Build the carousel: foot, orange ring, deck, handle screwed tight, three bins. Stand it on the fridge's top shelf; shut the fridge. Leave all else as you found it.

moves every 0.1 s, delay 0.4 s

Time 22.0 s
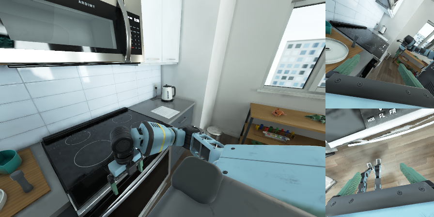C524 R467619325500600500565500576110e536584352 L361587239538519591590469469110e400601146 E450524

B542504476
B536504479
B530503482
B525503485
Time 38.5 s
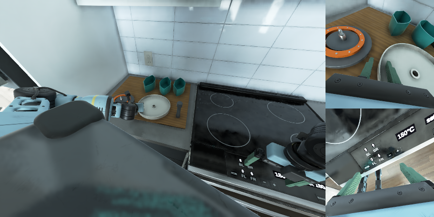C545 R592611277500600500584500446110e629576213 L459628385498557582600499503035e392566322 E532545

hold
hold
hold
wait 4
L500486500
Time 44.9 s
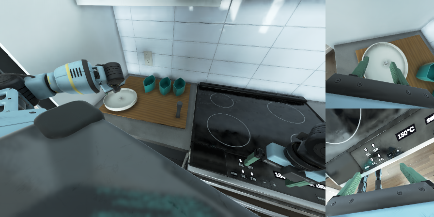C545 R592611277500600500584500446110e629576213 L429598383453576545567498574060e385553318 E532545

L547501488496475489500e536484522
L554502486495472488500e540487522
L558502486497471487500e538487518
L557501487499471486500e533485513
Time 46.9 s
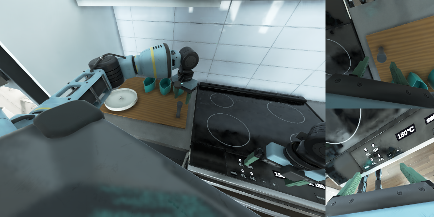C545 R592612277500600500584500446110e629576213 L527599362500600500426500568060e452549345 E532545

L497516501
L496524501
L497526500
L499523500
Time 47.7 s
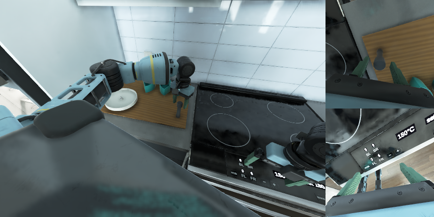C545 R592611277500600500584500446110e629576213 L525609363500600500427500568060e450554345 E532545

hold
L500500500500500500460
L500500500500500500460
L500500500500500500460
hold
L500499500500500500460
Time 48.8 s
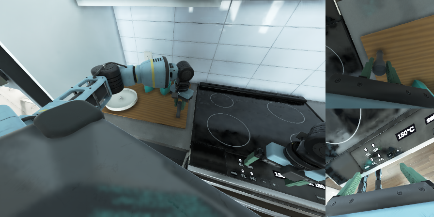C545 R592611277500600500584500446110e629576213 L525612363500600500427500568031e450556344 E532545

L500486500
L498473501500498500500
L490467503501490500500e489482501
L478473506500481500500e480484501
L466480510500471500500
L459487513499464500500
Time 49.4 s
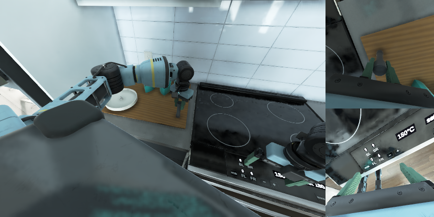C545 R592612277500600500584500446110e629576213 L525611362500600500427500568030e450555344 E532545

L457491513499461500500
L456492513500460500500
L457495513500461500500
L457498513499461500500e467497491
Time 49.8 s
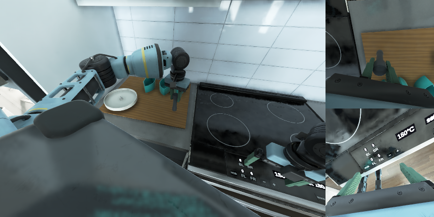C545 R592611277500600500584500446110e629576213 L516599365500600501411500546030e442549345 E532545

L457499513499461500500e468497490
L456499514500461500500e469498489
L457501513500461501500e472500489
L457499513500461501500e473500488
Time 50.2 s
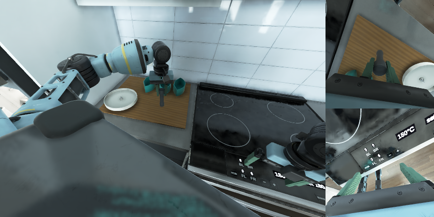C545 R592611277500600500584500446110e629576213 L498595371500600501401500489030e426549342 E532545

L457499513500461500500e474500487
L457500513500461500500e476500487
L456500513500461500500e478499487
L456501513500461500500
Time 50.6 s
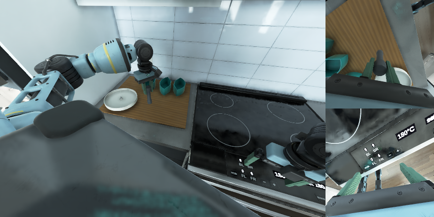C545 R592611277500600500584500446110e629576213 L479595377500600500423500436030e413548338 E532545

L454500514500463500500
L452501515500465500500
L450502516500468500500
L450502515500470500500
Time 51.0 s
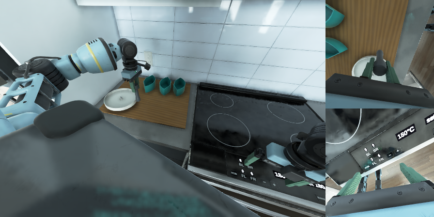C545 R592611277500600500584500446110e629576213 L460595382499600500471500404030e402548332 E532545

L457502513500475500500
L467502510500481500500
L482501506500490501500
hold
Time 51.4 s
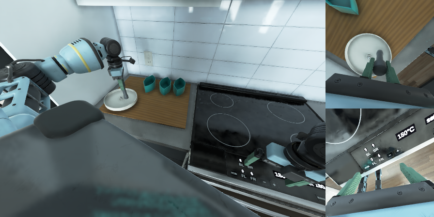C545 R592611277500600500584500446110e629576213 L440596388500600500524500403030e394548327 E532545

L500499500500500500500
hold
L501500500
L504501503
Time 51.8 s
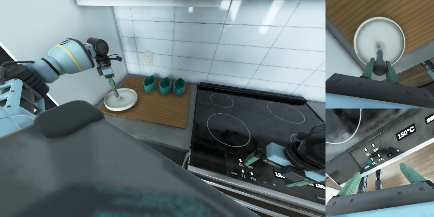C545 R592611277500600500584500446110e629576213 L425597393500600499550500414030e391549324 E532545

L506502506
L508503508
L510504508
L507505506
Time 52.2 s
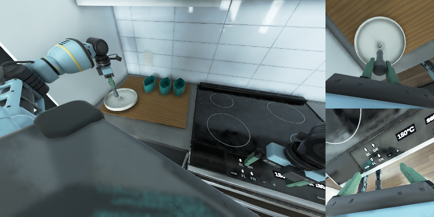C545 R592611277500600500584500446110e629576213 L425596393500600500550500414030e391549324 E532545

L503505504
L501507502
L500508500
L500508499
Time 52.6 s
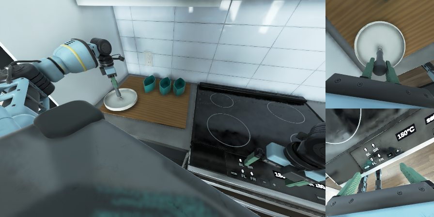C545 R592611277500600500584500446110e629576213 L428598396500600499550500414030e395549327 E532545

L500507500
L500505500
hold
hold
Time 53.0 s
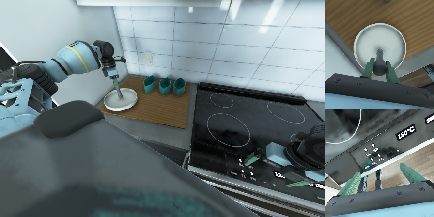C545 R592611277500600500584500446110e629576213 L429600397500600499550500414030e396550328 E532545

L500502500500511500500e499497499
L500503500500525500500
L500503500500539500500
L500503500501550500500
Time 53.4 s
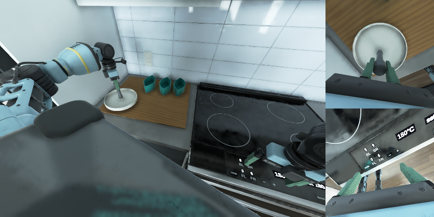C545 R592611277500600500584500446110e629576213 L429602397499600500550500414030e396550328 E532545

L500503500501556500500
L500503500501557500500
L500503500501557500500
L500503500501557500500e499498500
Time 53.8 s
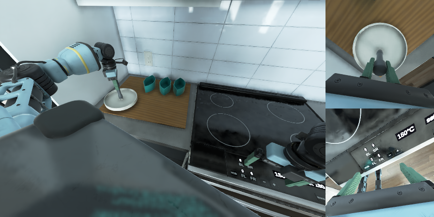C545 R592611277500600500584500446110e629576213 L429602397499600500520500402030e396550328 E532545

L500503500501557500500
L500503500501557500500
L500503500501557500500
L500503500502557500500
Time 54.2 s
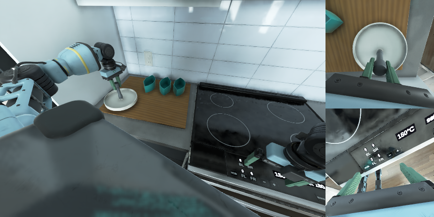C545 R592611277500600500584500446110e629576213 L429602397500600499442499419030e396550328 E532545

L501503500502557500500
L501503500501557500500e499498499
L500503500501557500500
L500503500501557500500
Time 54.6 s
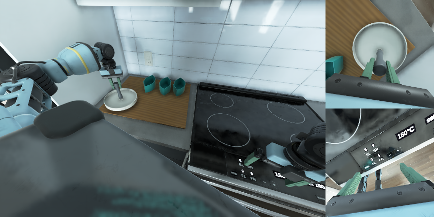C545 R592611277500600500584500446110e629576213 L429602397499600499401499488030e396550328 E532545

L500503500501557500500
L501503500501557500500
L501503500501557500500
L501503500501557500500e499498500
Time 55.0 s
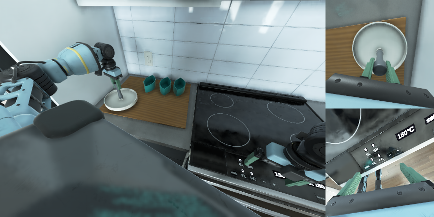C545 R592611278500600500584500446110e629576213 L430602397500600500425500566030e395550328 E532545

L500503500501557500500
L500503500501557500500
L500503500502557500500
L501503500502557500500
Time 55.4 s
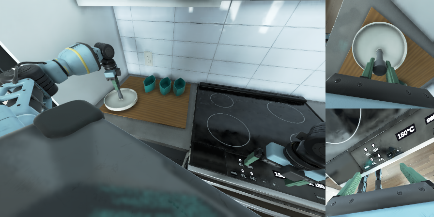C545 R592612278500600500584500446110e629576213 L430602397500600499498501600030e396550328 E532545

L501503500501557500500
L501503500501555499500e499498499
L500503500501546499500
L501503500501533499500
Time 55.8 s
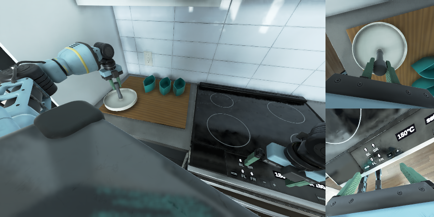C545 R592611277500600500584500446110e629576213 L429602396500600499573501569030e395549328 E532545

L501503500501518499500
L501503500501507499500
hold
hold
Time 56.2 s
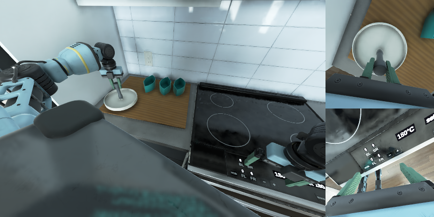C545 R592611277500600500584500446110e629576213 L429602397499600499600501500030e396549328 E532545

L500501500500500499516
L500500500500497499500
L501500500500483499500
L500499500500466500500
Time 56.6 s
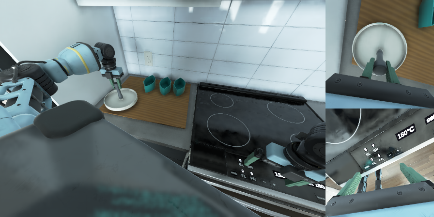C545 R592611277500600500584500446110e629576213 L429602397499600499599500484030e396549328 E532545

L500500500500453500500
L500500500500447500500
L500500500500444499500
L500500500500443499500e499497500
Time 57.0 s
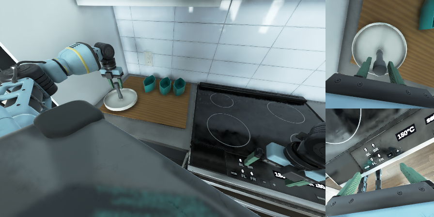C545 R592611277500600500584500446110e629576213 L429602397500600499600500494046e396549328 E532545

L500501500499442500500
L500500500499442500500
L500500500500443500500
L500500500500443500500
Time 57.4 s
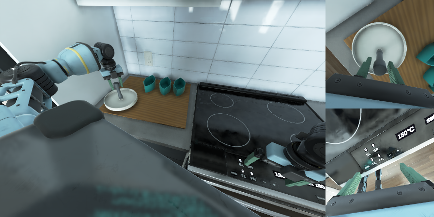C545 R592611277500600500584500446110e629576213 L429602397500600500577500564046e395550328 E532545

L500500500499443499500
L500501500499443499500e500498500
L500501500500442500500
L500500500500443500500
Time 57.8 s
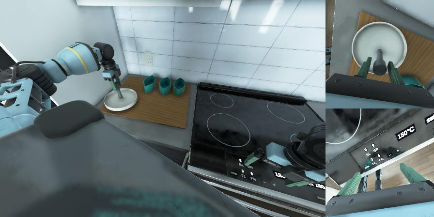C545 R592611277500600500584500446110e629576213 L429602397500600500503500600046e395550327 E532545

L500500500499442500500
L500500500499442499500
L500500500500443499500
L500500500500443500500e500497500
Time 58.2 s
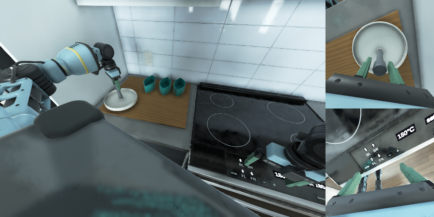C545 R592611277500600500584500446110e629576213 L429602397500600501427500568046e395549327 E532545

L500500500499442500500
L500500500499441499500
L500501500499440499500
L500500500500440500500
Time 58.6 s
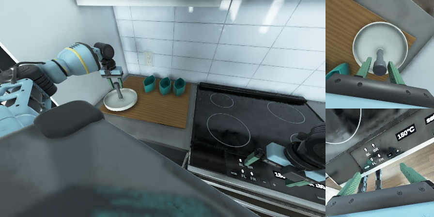C545 R592611277500600500584500446110e629576213 L429602397500600501401500490046e395550327 E532545

L500500500500442500500
L500500500500449500500e500498500
L500500500500460500500
L500500500500478500500
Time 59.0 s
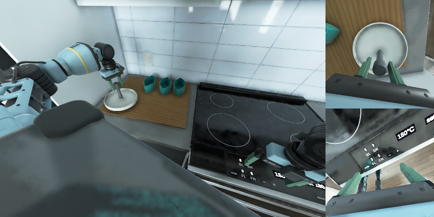C545 R592611277500600500584500446110e629576213 L429602397500600500444500417046e395550328 E532545

hold
L500500500
hold
L500500500500500500460
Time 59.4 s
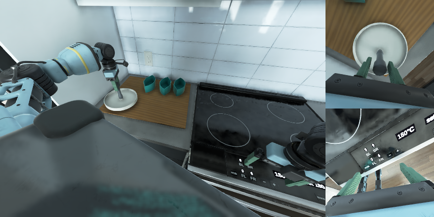C545 R592611277500600500584500446110e629576213 L429602397499600500515500401046e396550328 E532545

L500500500500500500460
L500500500500500500460
L500500500500500500490
L500500500500500500490
L500500500500500500490
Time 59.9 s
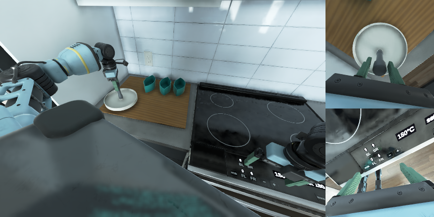C545 R592611277500600500584500446110e629576213 L429602397499600500521500402045e396550328 E532545

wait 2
L500500499500504500500
L500502499500514500500
L500503500500527500500
L500503500500542500500
L500503500500552500500
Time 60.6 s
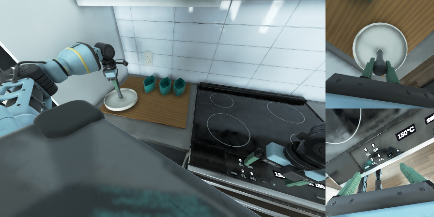C545 R592611277500600500584500446110e629576213 L429602397499600500521500402030e396550328 E532545

L500503500500556500500
L500503500501557500500e498498499
L500503500501558500500
L500503500501558500500
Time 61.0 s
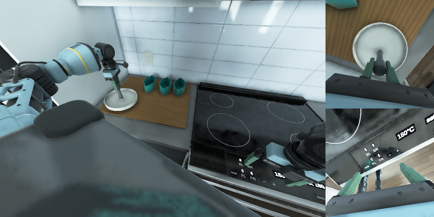C545 R592612278500600500584500446110e629576213 L429603397499600500483500401030e396550328 E532545

L500503500501557500500
L500503500501557500500
L500503500501557500500
L500503500501558500500e498498498
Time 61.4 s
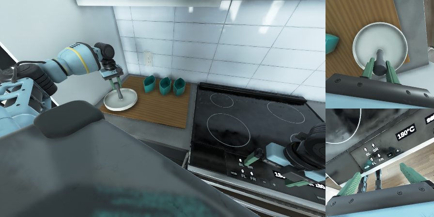C545 R592611277500600500584500446110e629576213 L429602397500600500416499446030e395549328 E532545

L500503500501558500500
L500503500501558500500
L500503500501557500500
L500503500501557500500
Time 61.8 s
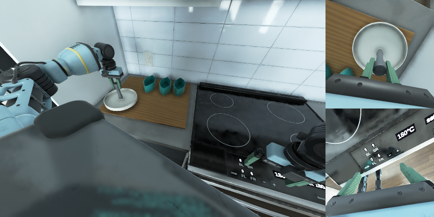C545 R592611277500600500584500446110e629576213 L429602397500600499403500526030e395550328 E532545

L500503500501557500500
L500503500501558499500e498498498
L500503500501558499500
L500503500501558500500
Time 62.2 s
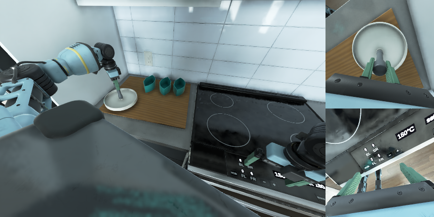C545 R592611277500600500584500446110e629576213 L429602397500600499455500589030e396550328 E532545

L500503500501558500500
L500503500501558499500
L500503500501557499500
L500503500501554499500
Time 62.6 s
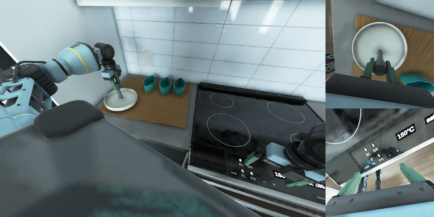C545 R592611277500600500584500446110e629576213 L429603397500600499537501593030e396549328 E532545

L500503500501543499500e497497497
L500503500501530499500
L500503500501516499500
hold
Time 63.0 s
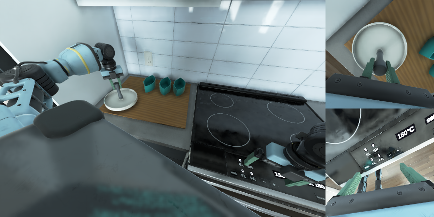C545 R592612277500600500584500446110e629576213 L429603397499600499594501535030e396550328 E532545

hold
L500501500501500499516
L500500500501497499500
L500500500500483499500
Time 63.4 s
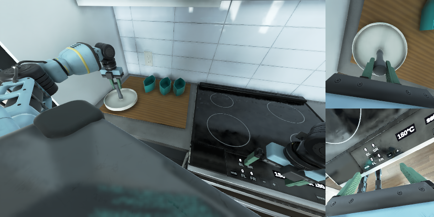C545 R592611277500600500584500446110e629576213 L429603397499600499599501489030e396549328 E532545

L500499500500466499500
L500500500500453499500
L500500500500445500500
L500500500499441500500
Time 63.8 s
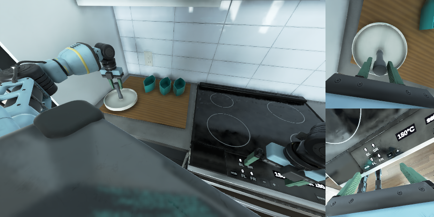C545 R592611277500600500584500446110e629576213 L429603397500600500599500490046e396549328 E532545

L500500500499440500500
L500501500500440500500e499497499
L500501500500440500500
L500500500500440499500
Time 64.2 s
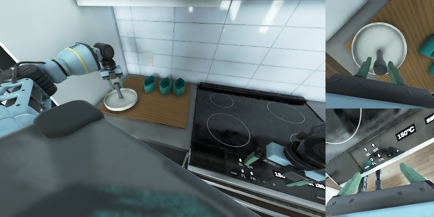C545 R592611277500600500584500446110e629576213 L429603397500600500586500551046e395550328 E532545

L500501500499441499500
L500500500499440499500
L500500500499440500500
L500500500499441500500e500498500
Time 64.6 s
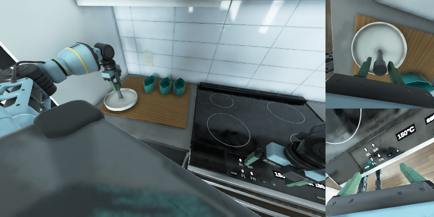C545 R592611277500600500584500446110e629576213 L429603397500600500514499599046e395549327 E532545

L500500500500440500500
L500500500500440500500
L500500500500440499500
L500500500500441499500
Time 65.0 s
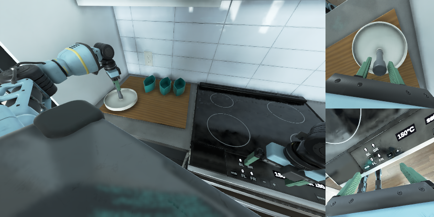C545 R592611277500600500584500446110e629576213 L429603397500600500433500574046e395550327 E532545

L500500500499441499500
L500500500499440500500e501497500
L500501500499441500500
L500500500500440500500
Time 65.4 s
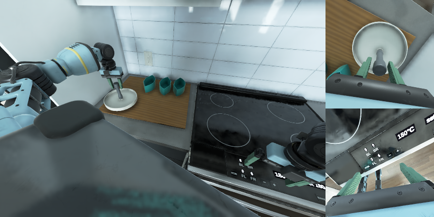C545 R592611277500600500584500446110e629576213 L429602397500600501400500494046e395550327 E532545

L500501499500442500500
L500500500500448499500
L500500500500457499500
L500500500500474500500
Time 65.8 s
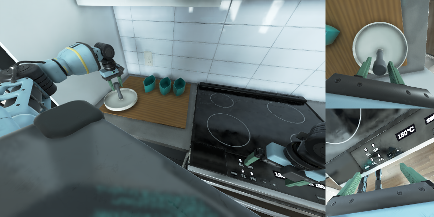C545 R592611277500600500584500446110e629576213 L429602397499600500441500419046e395549328 E532545

hold
hold
hold
L500500500500500500460
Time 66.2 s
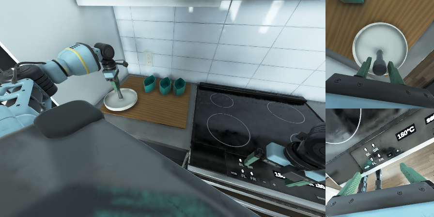C545 R592611277500600500584500446110e629576213 L429603397500600500513500401046e395550327 E532545

L500500500500500500460
L500500500500500500462
L500500500
hold
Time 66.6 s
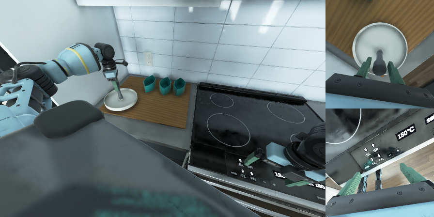C545 R592611277500600500584500446110e629576213 L429603397499600500521500402046e395550328 E532545

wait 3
L500501500500507500500
L500502500500518500500
L500503500500532500500e500497500
L500503500500545500500
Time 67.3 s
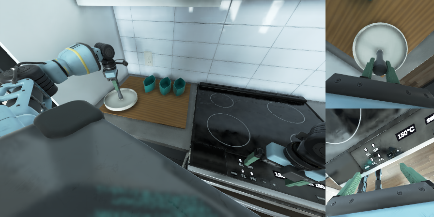C545 R592611277500600500584500446110e629576213 L429603397499600500521500402030e395550328 E532545

L500503500500554500500
L500503500501557500500
L500503500501557500500
L500503500501557501500
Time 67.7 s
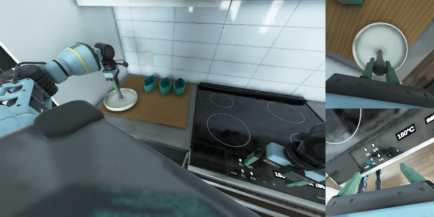C545 R592611277500600500584500446110e629576213 L429603397500600500496500400030e396550328 E532545

L500503500501557500500
L500503500501557500500e498498499
L500503500501557500500
L500503500501558500500
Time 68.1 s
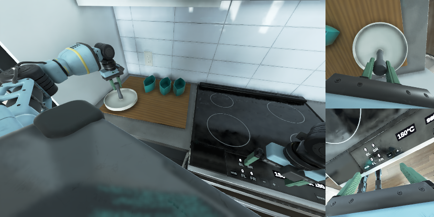C545 R592612277500600500584500446110e629576213 L429603397500600500425500434030e396550328 E532545

L500503500501558500500
L500503500501557500500
L500503500501557500500
L500503500501558500500e498498498
